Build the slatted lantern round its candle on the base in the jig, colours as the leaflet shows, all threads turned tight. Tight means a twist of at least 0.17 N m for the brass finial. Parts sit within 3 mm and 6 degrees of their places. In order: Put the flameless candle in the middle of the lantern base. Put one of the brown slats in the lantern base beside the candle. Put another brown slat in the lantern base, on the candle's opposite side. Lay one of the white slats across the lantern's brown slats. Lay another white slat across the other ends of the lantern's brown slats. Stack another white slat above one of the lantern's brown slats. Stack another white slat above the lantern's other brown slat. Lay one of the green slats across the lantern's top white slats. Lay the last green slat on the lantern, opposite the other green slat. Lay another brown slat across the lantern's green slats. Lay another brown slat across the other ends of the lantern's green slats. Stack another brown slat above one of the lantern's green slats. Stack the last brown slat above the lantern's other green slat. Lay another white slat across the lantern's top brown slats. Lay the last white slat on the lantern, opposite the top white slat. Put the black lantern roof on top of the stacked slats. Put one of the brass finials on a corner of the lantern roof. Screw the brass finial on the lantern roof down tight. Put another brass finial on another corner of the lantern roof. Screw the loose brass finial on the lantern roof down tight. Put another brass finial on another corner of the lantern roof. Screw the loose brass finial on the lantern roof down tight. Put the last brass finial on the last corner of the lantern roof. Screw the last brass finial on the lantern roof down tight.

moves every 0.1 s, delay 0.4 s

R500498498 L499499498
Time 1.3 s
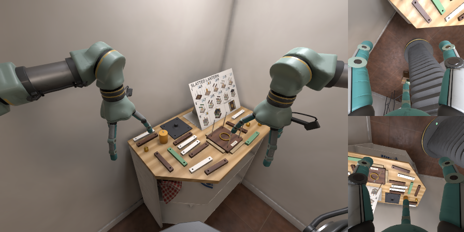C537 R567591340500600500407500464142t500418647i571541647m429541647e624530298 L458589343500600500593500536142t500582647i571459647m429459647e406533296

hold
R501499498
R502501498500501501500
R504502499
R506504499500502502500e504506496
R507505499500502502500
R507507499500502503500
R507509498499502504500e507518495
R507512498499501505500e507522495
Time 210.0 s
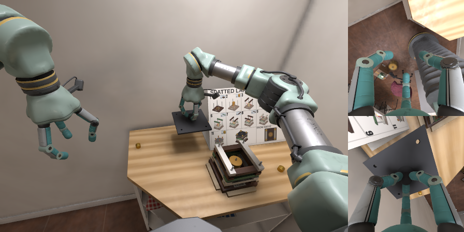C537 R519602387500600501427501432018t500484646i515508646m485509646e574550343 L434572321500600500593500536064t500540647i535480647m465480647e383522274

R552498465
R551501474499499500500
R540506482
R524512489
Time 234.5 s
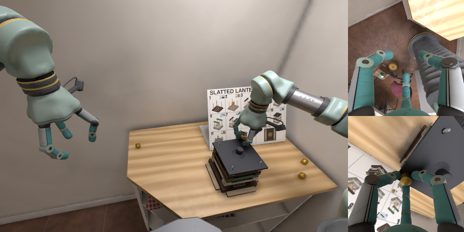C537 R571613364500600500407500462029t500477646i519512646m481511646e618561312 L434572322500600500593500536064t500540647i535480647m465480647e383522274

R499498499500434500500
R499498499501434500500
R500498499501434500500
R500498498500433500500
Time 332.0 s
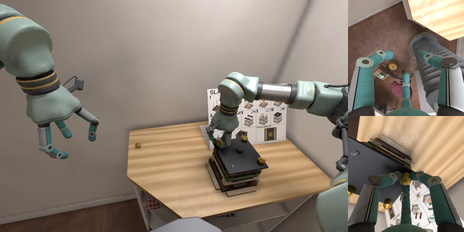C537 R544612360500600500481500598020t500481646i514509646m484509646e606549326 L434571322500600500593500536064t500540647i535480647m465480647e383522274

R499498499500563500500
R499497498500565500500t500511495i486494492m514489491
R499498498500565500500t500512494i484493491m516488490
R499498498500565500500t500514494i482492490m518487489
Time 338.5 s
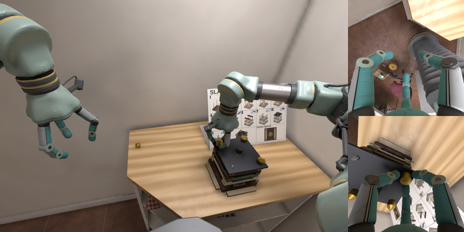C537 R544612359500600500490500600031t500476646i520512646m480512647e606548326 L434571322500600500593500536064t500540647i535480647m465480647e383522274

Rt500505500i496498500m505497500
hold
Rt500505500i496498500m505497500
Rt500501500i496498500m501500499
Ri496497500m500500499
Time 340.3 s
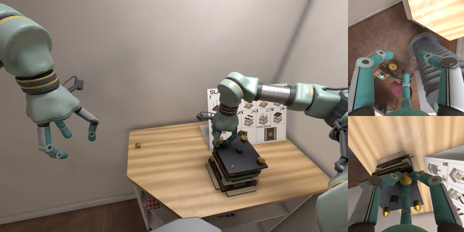C537 R544612359500600500562500578019t500482646i515508646m485509646e606551326 L434571322500600500593500536064t500540647i535480647m465480647e383522274

R499498499501565500500i482491489
R499498499501565500500m519488489e498503502
R499498499500564500500
R499498498500564500500
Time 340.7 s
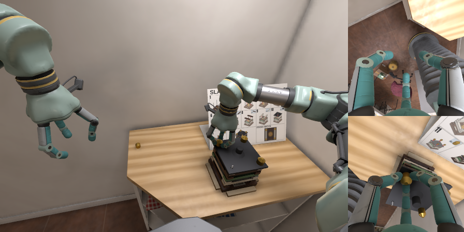C537 R544612359500600499600500508019t500483646i515509646m485509646e606554326 L434571322500600500593500536064t500540647i535480647m465480647e383522274

R499498498500564500500
R499498498500564500500
R499498499500564499500
R499498499500564499500
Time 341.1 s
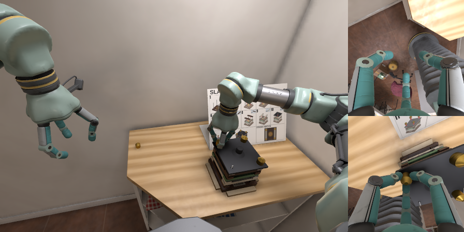C537 R544612359500600500566500425018t500483646i515509646m485509646e606556326 L434571322500600500593500536064t500540647i535480647m465480647e383522274

R499498498500564499500
R499498498501564500500
R499498498501564500500i480492489m517487489
R499498498500564500500
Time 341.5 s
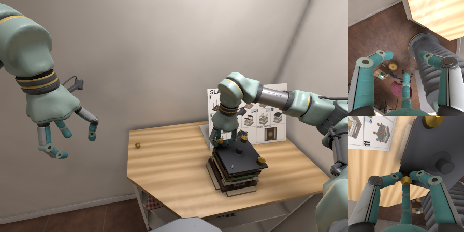C537 R544612359500600500490500400018t500483646i515508646m486509646e605559326 L434571322500600500593500536064t500540647i535480647m465480647e383522274

R499498498500564500500
R499498498500564500500
R499498498500564500500
R499498499500564500500
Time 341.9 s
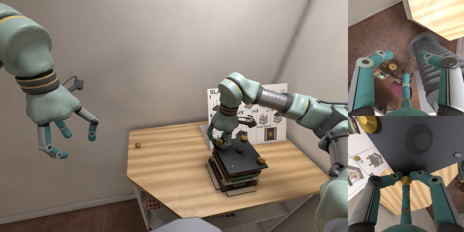C537 R544612359500600501427500432018t500483646i515508646m486509646e605563326 L434571322500600500593500536064t500540647i535480647m465480647e383522274

R499498499500564500500m518489490
R499498499500560500500
R499498499500541500500
R499498499500520500500
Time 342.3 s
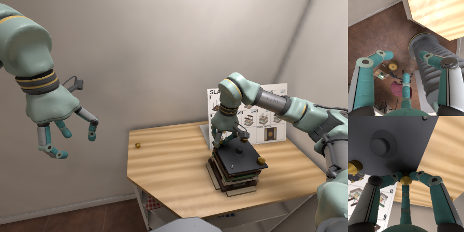C537 R544612359500600501401500517018t500483646i515509646m485508646e604567326 L434571322500600500593500536064t500540647i535480647m465480647e383522274

hold
hold
hold
R499498499500493500500t500507497i490495496m510495496
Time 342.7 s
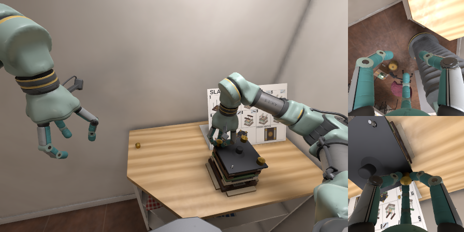C537 R544613359500600500432500574018t500483646i515509646m485508646e603571326 L434571322500600500593500536064t500540647i535480647m465480647e383522274

R499498499500484500500t500499500i499500500m501500500
R499498499500465500500t500499500i501501500m499501500
R499498498500448500500t500498500i502501500m498501500
R500498498500436500500t500497499i504502499m498502499
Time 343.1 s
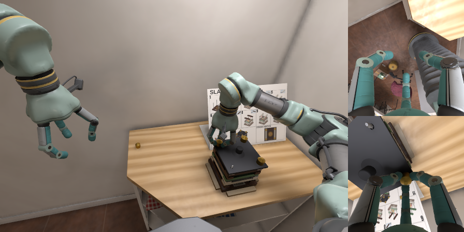C537 R544613359500600500434500575018t500483646i515509646m485508646e603571326 L434571322500600500593500536064t500540647i535480647m465480647e383522274

R500498499500433500500m497502499
R500498499500432500500t500498500
R500498499500433500500i502501500m498502500
R500498498500433500500i502501501
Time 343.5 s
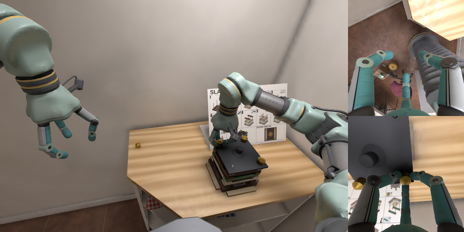C537 R544612359500600500407500536023t500479647i516510646m483509647e604569326 L434571322500600500593500536064t500540647i535480647m465480647e383522274

R499499498500432500500t500499500
R499499499500432500500
R499498499500432500500
R500498499500433500500
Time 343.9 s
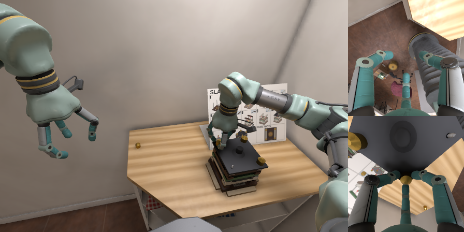C537 R544612359500600500412500452029t500477646i519512646m480511646e605564326 L434571322500600500593500536064t500540647i535480647m465480647e383522274

R500498498500433500500
R500498499501432500500
R499498498501432500500
R499498499501432500500
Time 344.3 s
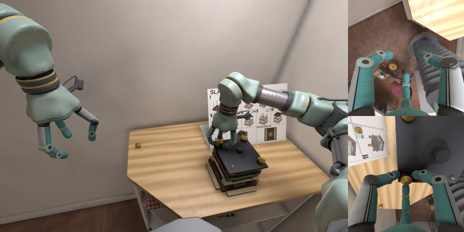C537 R544612359500600500480500402031t500476646i520512646m480511646e605560326 L434571322500600500593500536064t500540647i535480647m465480647e383522274

R499498499500433500500
R500498499500432500500
R499498499500432500500
R499498498500432500500
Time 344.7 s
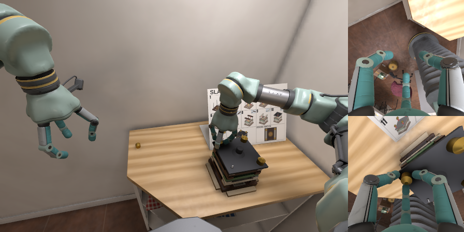C537 R544612359500600500562500422031t500476646i520512646m480511646e606557326 L434571322500600500593500536064t500540647i535480647m465480647e383522274

R499498498500433500500
R500499498500433500500
R500498499500432500500
R500498499500432500500
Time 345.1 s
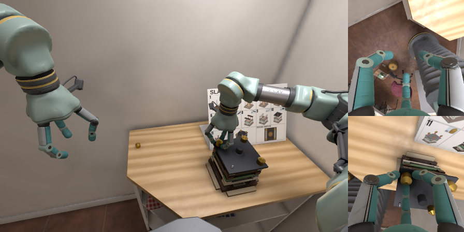C537 R544612359500600500600500497031t500476646i520512646m480511646e606554326 L434571322500600500593500536064t500540647i535480647m465480647e383522274

R499498499500432500500
R499498499501433500500
R499499499500436500500
R499498498500456500500
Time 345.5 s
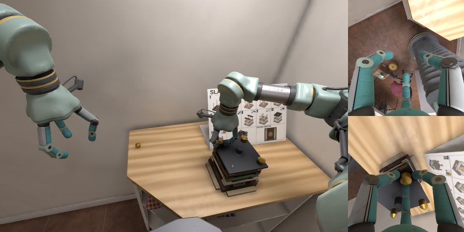C537 R544612360500600500567500574031t500476646i520512646m480511646e606551326 L434571322500600500593500536064t500540647i535480647m465480647e383522274

hold
hold
R500499499
hold
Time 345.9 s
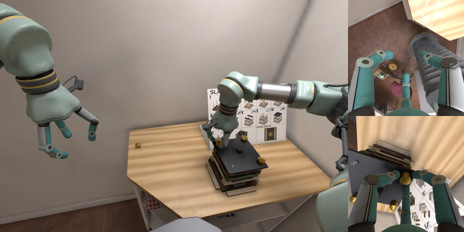C537 R543612360500600500490500599031t500476646i520512646m480511646e605549326 L434571322500600500593500536064t500540647i535480647m465480647e383522274

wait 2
Rt500508500i493496500m504498500
Rt500510500i492495500
Rt500505500i496497500
Rt500499499i496497500m504498500
Rt500505498i495497498m504497498
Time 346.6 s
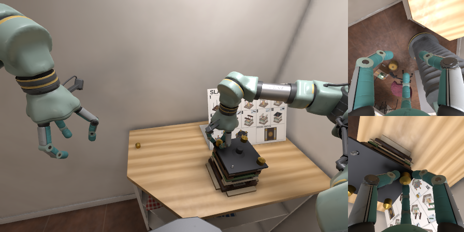C537 R544612360500600500481500598031t500476646i520512646m480511646e605548326 L434571322500600500593500536064t500540647i535480647m465480647e383522274

Rt500512495i488493493m511494494
Rt500518492i482490489m517490490
Ri482490489m517490490
R499497499500512500500
R499497499500534500500i483489489
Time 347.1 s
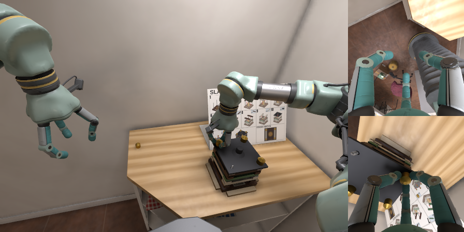C537 R544612360500600500481500598022t500480647i515509647m483510647e605548326 L434571322500600500593500536064t500540647i535480647m465480647e383522274

R499497499501553500500
R499497499501561500500
R499497498500563500500
R499497498500564500500
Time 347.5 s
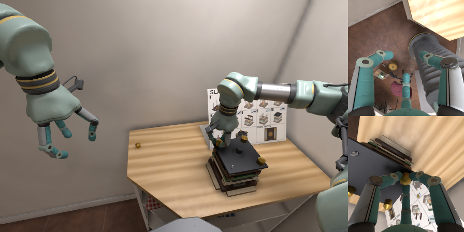C537 R544612359500600500481500598018t500482646i514508646m484509646e605548326 L434571322500600500593500536064t500540647i535480647m465480647e383522274

R499497498500564500500
R499497498500564500500
R499497498500564500500m516488490
R499497498500565500500
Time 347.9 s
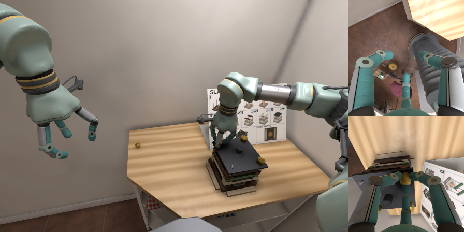C537 R543612359500600500553500585018t500483646i513508646m484509646e605551326 L434571322500600500593500536064t500540647i535480647m465480647e383522274

R499497498500564500500
R498497498500564500500e497503503
R498497499500564500500
R498497499500564500500
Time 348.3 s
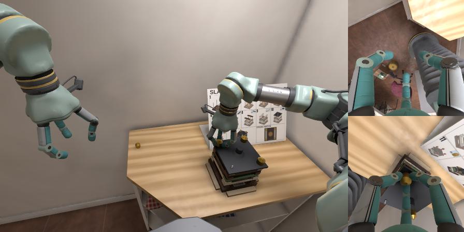C537 R543612359500600500596500529018t500483646i514509646m485510646e605554326 L434571322500600500593500536064t500540647i535480647m465480647e383522274

R498497499500558500500
R498497499500547500500
R498497499500538500500
R498497499501533499500
